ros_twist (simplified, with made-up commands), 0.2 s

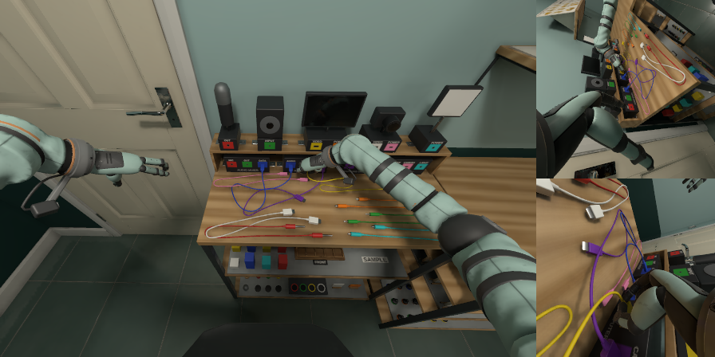R 617 -132 855, 44 0 -90, 1 100 0, 0, tips 15 30 90, 16 44 91, 5 37 54. L 444 288 1025, 40 17 -90, -37 93 0, 81, tips 13 10 103, 18 -89 104, 3 -90 105. Base. Head 0 41. Camera 144 1 1363, 66 0 -75, 0 -100 0

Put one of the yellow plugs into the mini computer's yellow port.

right_twist: {linear: {x: -0.002, y: 0.000, z: 0.002}, angular: {x: 0.00, y: 0.00, z: 0.00}}
right_gripper: {position: 0.000}
right_thumb: {thumb_x: -0.005, thumb_y: -0.045, thumb_z: 0.022}
right_index: {index_x: -0.011, index_y: 0.065, index_z: 0.023}
right_middle: {middle_x: 0.000, middle_y: -0.007, middle_z: 0.023}
left_twist: {linear: {x: -0.002, y: -0.002, z: 0.002}, angular: {x: 0.00, y: 0.00, z: 0.00}}
left_gripper: {position: 0.081}
left_thumb: {thumb_x: 0.000, thumb_y: 0.000, thumb_z: 0.000}
left_index: {index_x: 0.000, index_y: 0.000, index_z: 0.000}
left_middle: {middle_x: 0.000, middle_y: 0.000, middle_z: 0.000}
cmd_vel: {linear: {x: 0.000, y: 0.000}, angular: {z: 0.00}}
head: {pan: 0.00, tilt: 0.00}
